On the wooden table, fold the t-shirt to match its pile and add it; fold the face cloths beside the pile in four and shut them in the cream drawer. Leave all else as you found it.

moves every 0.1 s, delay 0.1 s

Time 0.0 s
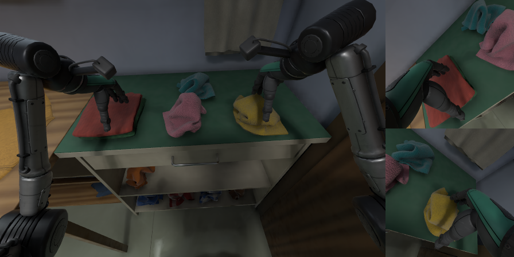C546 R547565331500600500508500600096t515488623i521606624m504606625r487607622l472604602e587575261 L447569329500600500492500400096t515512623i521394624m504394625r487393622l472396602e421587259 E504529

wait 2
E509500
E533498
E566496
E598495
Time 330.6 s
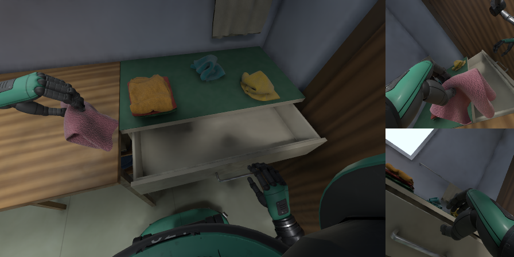C556 R555622287469544584488410543040t515519624i521574626m504574625r488575622l472577610e622557251 L432575309555581521424559472007t516462623i520439625m505442626r488446622l472445609e387570215 E486549

R496471528500500500500 L523500497500502500500
R494479530499500500500 L521499498500502500500
R493484534498500499500 L520499499
R493487538498500499500i500499500l500499500 L520499499
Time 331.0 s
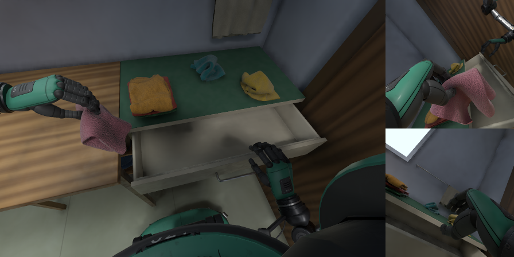C556 R553609298469545584488411544039t515520624i521574626m504574625r488574622l472577610e625546255 L442575307555581519423558474007t516462623i520439625m505442626r488446622l472445609e389571215 E486549

R491489541497500499500t500501500m500499500 L520500500500501500500e501501504
R490490544497500499500t500501500r500499500 L520500500
R490490546497500499500t500505500i500497500m500498500 L520499501500501499500
R490490546497500499500t500500501i500499500m500499500l500499500 L520500501
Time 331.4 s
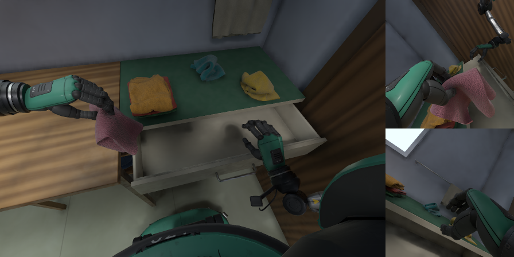C556 R549604316470549582487413547038t515520624i521573625m504573625r488574622l473576609e625542258 L451575307555581518423558475007t516462623i520439625m505442626r488446622l472445609e390572217 E486549

R490489544497500499500t499500500 L520499501500501500500
R490488542496500499500t500499500 L521499501
R490486541494500498500 L521499501500501500500
R490484541493500497500m500499500r500499500l500499500 L521500502
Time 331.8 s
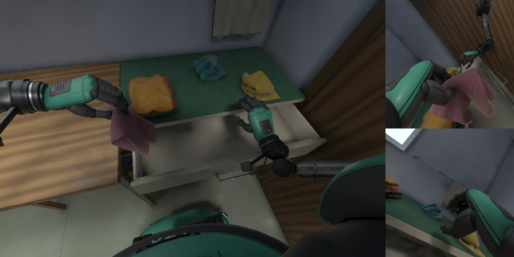C556 R544600335470554579486416552036t515521625i521572626m504572625r488573622l473575609e624543261 L460575307556581517423559476007t516462623i520439625m505442626r488446622l472445609e392574220 E486549

R490483541492500497500 L521500502500501500500
R490482541491500497500i500499500 L522500502
R490481540491500497500 L523499503500501500500
R490480539491500497500 L523499503
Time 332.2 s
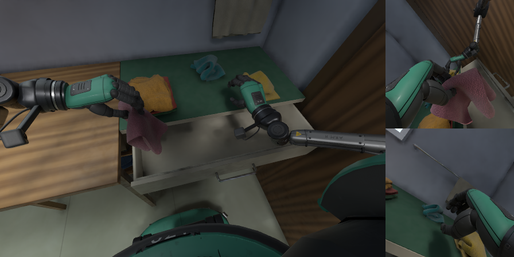C556 R541594351473562573483422560035t515522625i521572626m504572625r488572621l473574609e623544264 L468575308556581516422559477007t516462623i520439625m505442626r488446622l472445609e394577225 E486549

R490480539491500496500e490507518 L524499504500501500500
R490478538491500496500e488505522 L525500504
R489476537489500496500e486502525 L526500504
R488475536487500495500 L527499504
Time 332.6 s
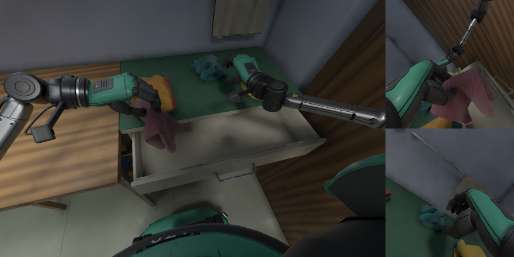C556 R536585369477574563479433571034t515522625i521571625m504572625r488572621l473574609e619547271 L480575310556581515422558478007t517462623i520439625m505442626r488446622l472445609e398579231 E486549

R486472535486500495500 L529499505
R486472533486500495500 L529500505
R488476526489500496500 L524499504
R491482518492500497500 L518499503
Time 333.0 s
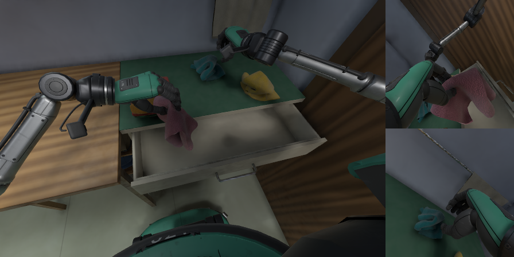C556 R531574384482587546475451583034t515522625i521571625m504572625r488572621l473574609e610546285 L493575312556581515422558478007t517462623i520439625m505442626r488446622l472445609e403581237 E486549

R495490509496500498500 L510500501
hold
hold
hold
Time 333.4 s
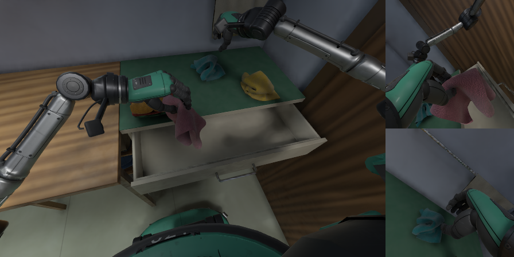C556 R528569388485591539473458587034t515522625i521571625m504572625r488572621l473574609e605544291 L498575313556581515422558478007t517462623i520439625m505442626r488446622l472445609e406581240 E486549

hold
hold
hold
B502493500
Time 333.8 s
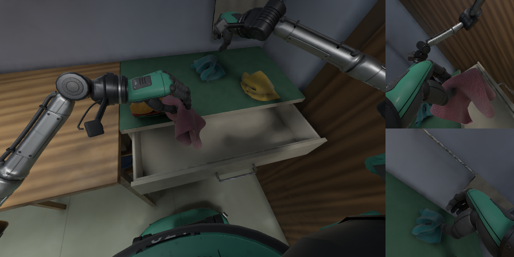C556 R528570388485591540473458587034t515522625i521571625m504572625r488572621l473574609e605544290 L498575313557581515422559478007t517462623i520439625m505442626r488446622l472445609e406581240 E486549

B507479500
B512466501
B514458501
B514458500
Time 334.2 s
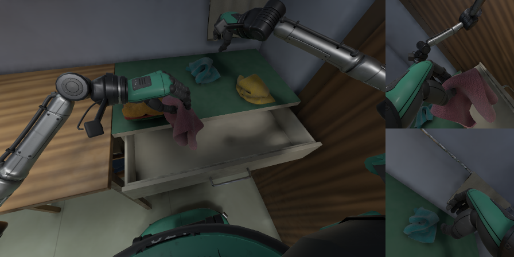C556 R529569389485590540473457586034t515522625i521571625m504572625r488572621l473574609e604544290 L498575313557581516422559479007t517462623i520439625m505442626r488446622l472445609e404582239 E486549

B512466500
B507481500
hold
hold
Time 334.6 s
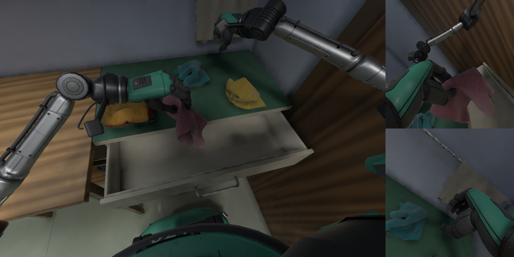C556 R528570388484591539474458587034t515522625i521571625m504572625r488572621l473574609e603544289 L497575313556581515421558478007t517462623i520439625m505442626r488446622l472445609e404581239 E486549

hold
hold
hold
hold
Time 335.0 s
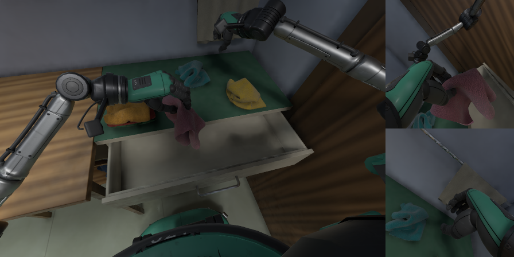C556 R528570388485590540473458587034t515522625i521571625m504572625r488572621l473574609e605544290 L497575313556581515422559478007t517462623i520439625m505442626r488446622l472445609e406581240 E486549

hold
hold
hold
hold
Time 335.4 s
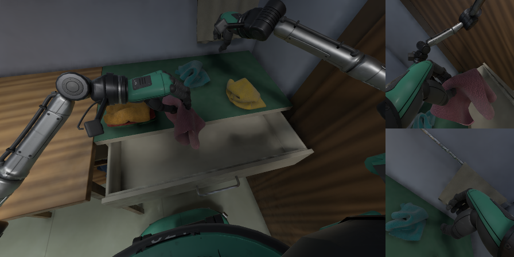C556 R529569388485590540473458587034t515522625i521571625m504572625r488572621l473574609e605544291 L498575313557581515422559479007t517462623i520439625m505442626r488446622l472445609e406581240 E486549

R500503500e499506500 L501502500
R500509500e498520500 L500509500e502512500
R499518500499500500500e497534501 L499517500499500500500e503523501
R500526501e496542502 L500524501e503529502
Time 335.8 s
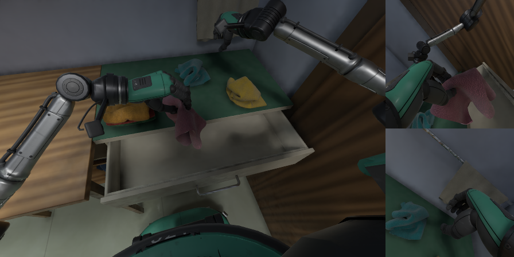C557 R529570388485591539473458587034t515522625i521571625m504572625r488572621l473574609e605545290 L498575312557581515422559478007t517462623i520439625m505442626r488446622l472445609e407581239 E486549

R500529502e496544501 L500528501e502530501
R500525501e497540501 L500524500e500528502
R500521499e497537502 L500520500e499526504
R500518499e497536502 L500519500e498525504
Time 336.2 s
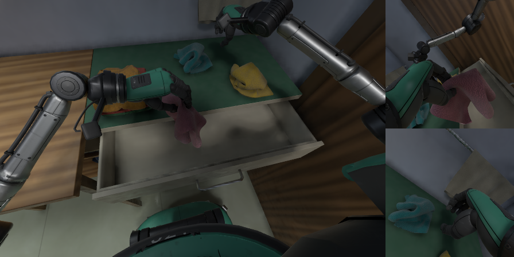C559 R530571384485591539474459587034t515522625i521571625m504572625r488572621l473574609e604553285 L499575308557581514422558478007t517462623i520439625m505442626r488446622l472445609e408583235 E486549

R500516499e496535502 L500517499e498524505
R500509500501500500500e496533504 L500510499e497522508
R500500499e495523503 L501502499501500500500e497513507
Re497510501
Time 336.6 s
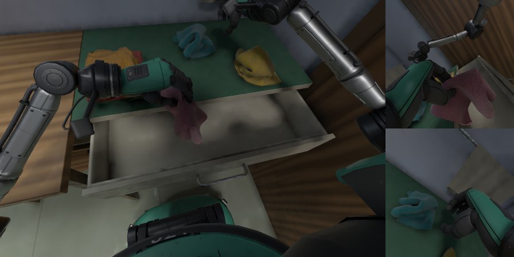C562 R531566379485591539474458587034t515522625i521571625m504572625r488572621l473574609e604557281 L500571303557581514422558478007t517462623i520439625m505442626r488446622l472445609e409582233 E486549

hold
hold
hold
hold
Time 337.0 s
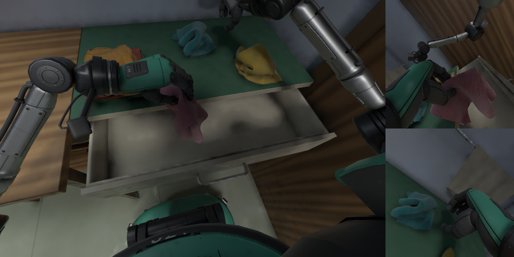C562 R532564378485590540474457587034t515522625i521571625m504572625r488572621l473574609e604558281 L501569303557581515422559479007t517462623i520439625m505442626r488446622l472445609e408582234 E486549

hold
hold
hold
hold
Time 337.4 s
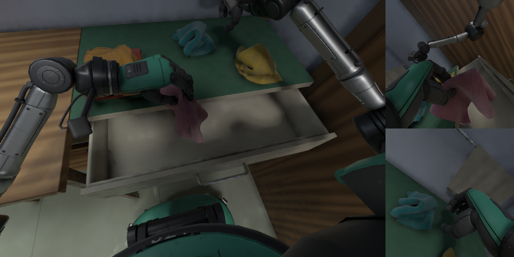C562 R532564378485591540474458587034t515522625i521571625m504572625r488572621l473574609e604558281 L501569303557581515422559479007t517462623i520439625m505442626r488446622l472445609e408582233 E486549

hold
hold
hold
hold
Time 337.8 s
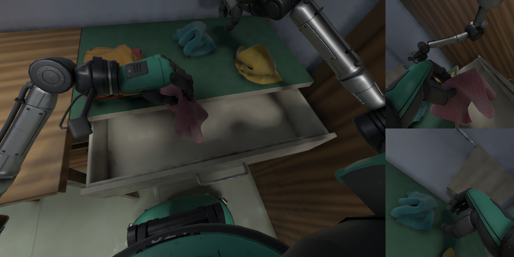C562 R532564378485591540474458587034t515522625i521571625m504572625r488572621l473574609e604558281 L501569303557581515422559479007t517462623i520439625m505442626r488446622l472445609e408582233 E486549

hold
hold
hold
hold
hold
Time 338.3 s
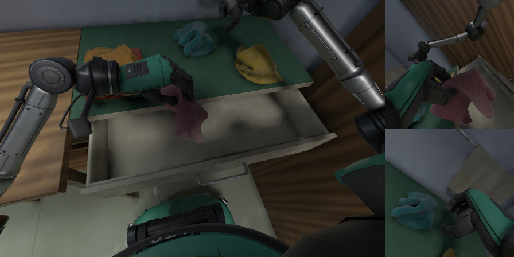C562 R532564378485591540474458587034t515522625i521571625m504572625r488572621l473574609e604558281 L501569303557581515422559479007t517462623i520439625m505442626r488446622l472445609e408582233 E486549

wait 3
L509500501
L521501503
L531502505500501501500
L536502507
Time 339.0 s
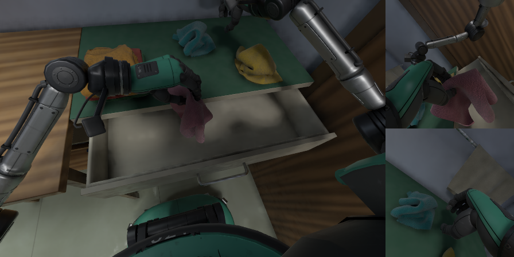C562 R532564378485591540474458587034t515522625i521571625m504572625r488572621l473574609e604558281 L507570304557581515422559479007t517462623i520439625m505442626r488446622l472445609e411583236 E486549

L538504507
L538505507499500500500
L538506507499501500500
L538506507
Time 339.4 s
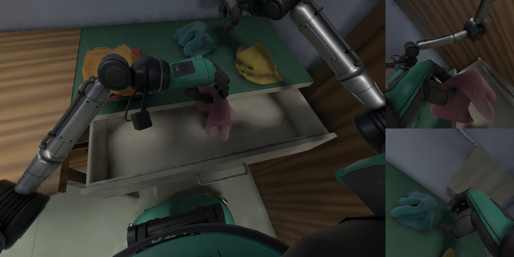C562 R532564378485591540474458587034t515522625i521571625m504572625r488572621l473574609e604558281 L521571306556582514421558480007t517462623i520439625m505442626r488446622l472445609e421584244 E486549

L537507507e519494518
L537509508e517492518
L537511508
R500500500 L537513508t503468484
